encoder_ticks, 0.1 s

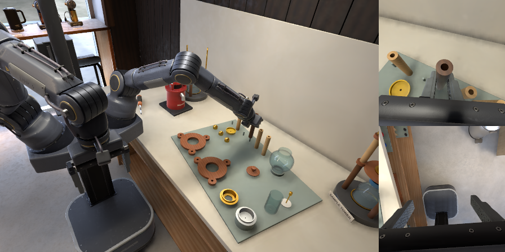R joints -33 38 -14 75 -11 76 25, 511 -57 318, 0 0 -100, 0 -100 0, 110. L joints 11 59 -58 75 -18 26 81, 417 698 124, -12 68 -72, 99 17 0, 19. Torso joints 579. Base. Camera 941 -128 781, -63 50 -60, 60 80 4
1671,2480,1892,2901,1928,2909,2332,110,2178,2718,1392,2905,1847,2344,2971,19,579,0,0,2048

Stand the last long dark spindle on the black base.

1671,2480,1892,2901,1928,2909,2332,110,2170,2700,1389,2908,1845,2355,2960,0,579,0,0,2048
